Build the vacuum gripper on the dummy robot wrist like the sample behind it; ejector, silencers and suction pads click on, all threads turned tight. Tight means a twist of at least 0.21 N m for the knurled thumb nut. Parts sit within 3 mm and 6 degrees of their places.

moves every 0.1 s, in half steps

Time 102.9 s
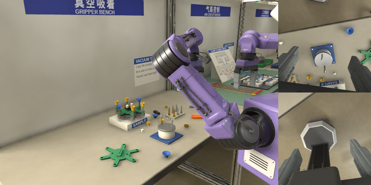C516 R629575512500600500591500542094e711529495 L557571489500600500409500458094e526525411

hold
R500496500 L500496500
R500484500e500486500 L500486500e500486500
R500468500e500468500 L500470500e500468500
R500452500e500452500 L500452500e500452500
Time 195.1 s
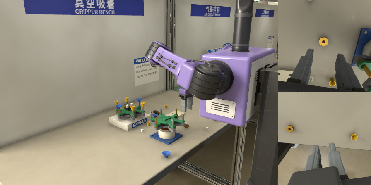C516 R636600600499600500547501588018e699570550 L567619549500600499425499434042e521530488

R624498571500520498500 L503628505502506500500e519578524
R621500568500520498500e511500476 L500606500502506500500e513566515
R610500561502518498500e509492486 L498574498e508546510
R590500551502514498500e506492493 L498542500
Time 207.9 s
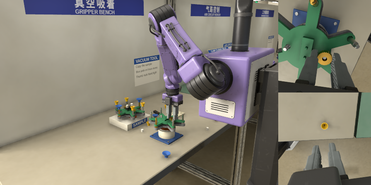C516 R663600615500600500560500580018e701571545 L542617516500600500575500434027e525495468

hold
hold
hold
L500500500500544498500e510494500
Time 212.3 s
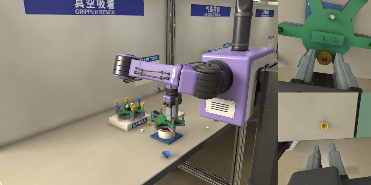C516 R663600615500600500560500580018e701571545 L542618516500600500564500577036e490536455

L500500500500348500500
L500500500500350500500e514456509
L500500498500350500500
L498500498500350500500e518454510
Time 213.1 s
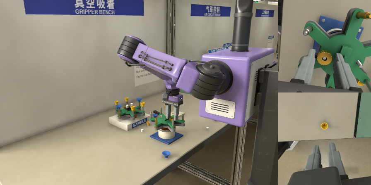C516 R663600615500600500560500580018e701571545 L542618516500600500424500565036e496521459

L500500500500350500500
L500500500500350500500e536450516
L498500500500350500500
L498500500500350500500e544448515
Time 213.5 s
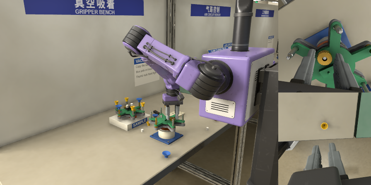C516 R663600615500600500560500580018e701571545 L542618516500600500403500478036e502513462

L498500500500348500500
L500498500500348500500e554448517
L500498500500348500500
L500498500500350500500e564452517
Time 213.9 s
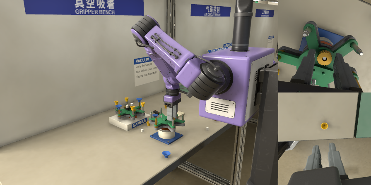C516 R663600615500600500560500580018e701571545 L542618516500600500442500418036e511504465

L500500500500350500500
L500500500500350500500e572456517
L500500500500350500500e590454521
L500500500502350500500
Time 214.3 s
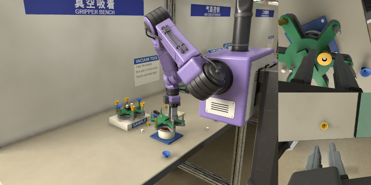C516 R663600615500600500560500580018e701571545 L542618516500600499531499405036e522497468

L498500500502358500500e606464522
L498500500502396500500
L498498500500440500500
hold
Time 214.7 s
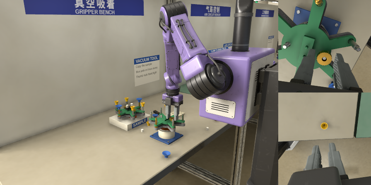C516 R663600615500600500560500580018e701571545 L542618516500600500580500440036e536492470

L498500500500494500486
hold
hold
hold
hold
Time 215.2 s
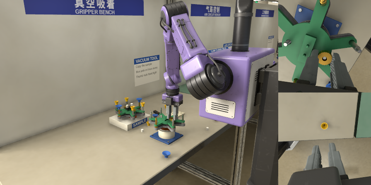C516 R663600615500600500560500580018e701571545 L542617516500600500583500445025e536492470

hold
L500500500500546500500
L500500500500590500500
L500500500500628500500e437518489
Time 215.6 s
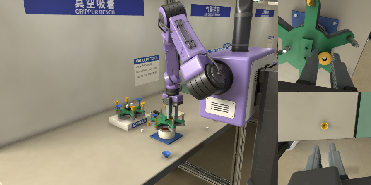C516 R663600615500600500560500580018e701571545 L542618516500600500566500425025e534493470

L500500500500642500500
L500500500500646500500e418532483
L500500500500646498500
L500500500500646498500
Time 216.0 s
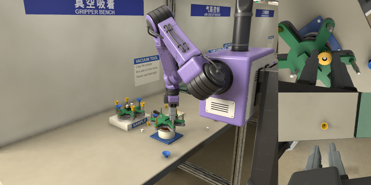C516 R663600615500600500560500580018e701571545 L542618516500600500492500400025e523496468

L500500500500646498500e421546478
L500500500500646500500
L500500500500646500500e429554479
L500500500500646500500
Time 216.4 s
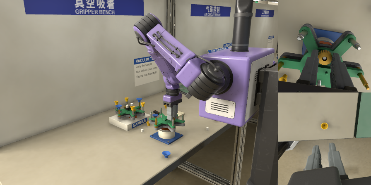C516 R663600615500600500560500580018e701571545 L542618516500600500422500437025e512504465

L500500500500648500500e437558479
L500500500500648500500
L500502500500648500500e447560481
L500500500500646498500
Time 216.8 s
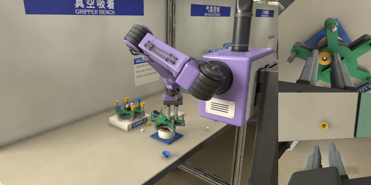C516 R663600615500600500560500580018e701571545 L542618516499600500401499513025e502512462

L500500500498646498500e459558483
L500500500498646500500
L500502500500648500500e468554485
L500502500500648500500
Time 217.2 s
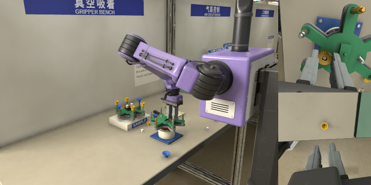C516 R663600615500600500560500580018e701571545 L542618516500600500441500581025e497521459

L500502500500648500500e472554486
L500502500500648500500
L500502500500648500500e478550487
L500502500500648498500
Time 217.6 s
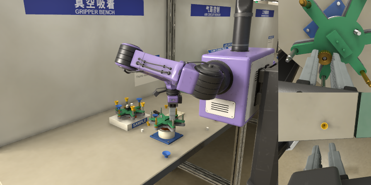C516 R663600615500600500560500580018e701571545 L542618516500600500518500598025e493529457

L500502500500646498500e482550486
L500502500500646500500
L500502500500646500500e484548487
L500502500500648500500
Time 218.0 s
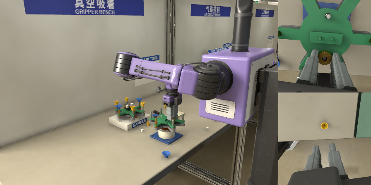C516 R663600615500600500560500580018e701571545 L542618516500600500577500564025e490536455

L500502500500648500500e491546492
L500502500500648500500
L500502500500640500511e490544488
L500502500500604500500
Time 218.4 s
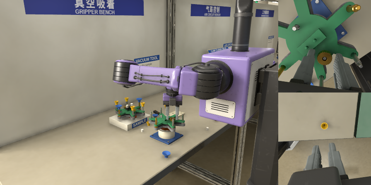C516 R663600615500600500560500580018e701571545 L542618516500600500598500480036e489542454

hold
hold
L500498500500500500500
L500498500500458500500
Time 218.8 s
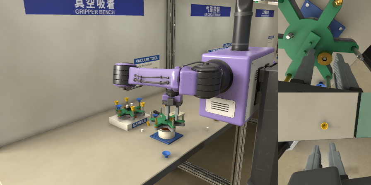C516 R663600615500600500560500580018e700571544 L542618516500600500594500465036e489545454

L500498500500412498500e505476505
L500500500500376500500
L500500498500360500500e507464507
L500498500500356500500
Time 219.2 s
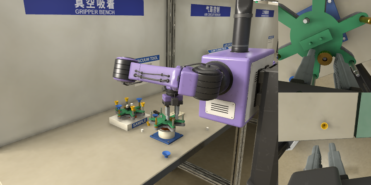C516 R663600615500600500560500580018e701571545 L542618516500600500596500528036e489540455

L500500498500354500500e510462510
L500500500500354500500
L500500500500352500500e511460508
L500498500500354500500
